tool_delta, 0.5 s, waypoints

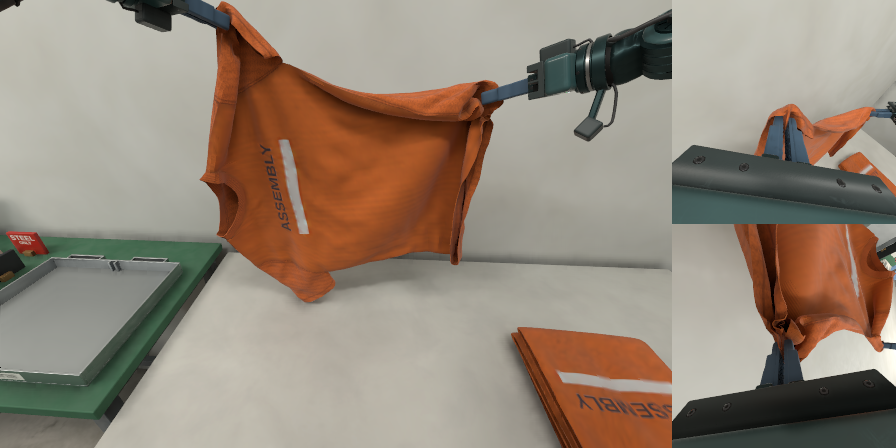R 273 50 535, -61 35 72, -76 0 -65, 4. L -191 -61 557, 61 28 74, 77 0 -63, 5. Base. Head 3 30. Camera 1410, 0 50 87, 100 0 0

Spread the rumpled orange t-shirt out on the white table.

R524456545511497505496 L499475552510510497495 B500500500
